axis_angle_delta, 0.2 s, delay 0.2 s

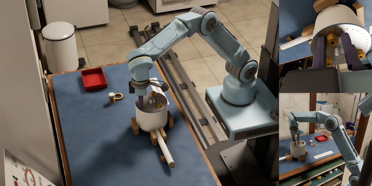R 590 229 1036, 1 0 -100, -21 -98 0, 26. Camera 911 1550 2172, -18 -76 -62, -97 26 -3

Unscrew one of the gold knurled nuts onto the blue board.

position: 0.9 -0.7 -0.1; rotation: 0.01 0.00 -1.00 51.7
